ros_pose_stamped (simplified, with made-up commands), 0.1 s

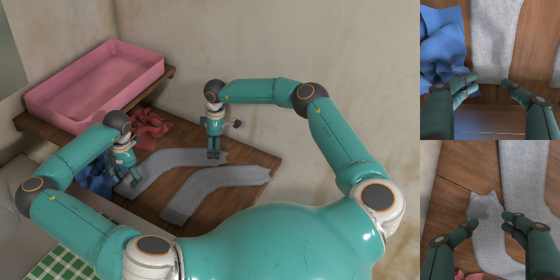R 597 -60 869, -3 1 -100, -95 32 3, 39, tips 0 -29 145, 12 28 147, -12 28 147. L 542 240 870, 2 1 -100, -77 -64 -2, 40, tips 0 29 145, 12 -28 146, -12 -28 146. Base. Camera -352 259 1848, 70 -22 -68, -29 -96 2
right_pose: {position: {x: 0.5975, y: -0.0598, z: 0.8692}, orientation: {x: 0.581, y: -0.814, z: -0.013, w: 0.007}}
right_gripper: {position: 0.0394}
right_thumb: {thumb_x: 0.0000, thumb_y: -0.0286, thumb_z: 0.1452}
right_index: {index_x: 0.0115, index_y: 0.0279, index_z: 0.1466}
right_middle: {middle_x: -0.0115, middle_y: 0.0279, middle_z: 0.1466}
left_pose: {position: {x: 0.5417, y: 0.2401, z: 0.8699}, orientation: {x: -0.905, y: 0.425, z: -0.005, w: 0.010}}
left_gripper: {position: 0.0396}
left_thumb: {thumb_x: 0.0000, thumb_y: 0.0288, thumb_z: 0.1454}
left_index: {index_x: 0.0115, index_y: -0.0280, index_z: 0.1463}
left_middle: {middle_x: -0.0115, middle_y: -0.0280, middle_z: 0.1463}
base: {forward: 0.0000, left: 0.0000, turn_left: 0.000}

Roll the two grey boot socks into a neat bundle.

right_pose: {position: {x: 0.6031, y: -0.0630, z: 0.8484}, orientation: {x: 0.581, y: -0.814, z: -0.013, w: 0.008}}
right_gripper: {position: 0.0397}
right_thumb: {thumb_x: 0.0000, thumb_y: -0.0289, thumb_z: 0.1453}
right_index: {index_x: 0.0115, index_y: 0.0276, index_z: 0.1463}
right_middle: {middle_x: -0.0115, middle_y: 0.0276, middle_z: 0.1463}
left_pose: {position: {x: 0.5416, y: 0.2401, z: 0.8491}, orientation: {x: -0.905, y: 0.425, z: -0.005, w: 0.009}}
left_gripper: {position: 0.0400}
left_thumb: {thumb_x: 0.0000, thumb_y: 0.0291, thumb_z: 0.1454}
left_index: {index_x: 0.0115, index_y: -0.0283, index_z: 0.1463}
left_middle: {middle_x: -0.0115, middle_y: -0.0283, middle_z: 0.1463}
base: {forward: -0.0001, left: -0.0001, turn_left: 0.000}
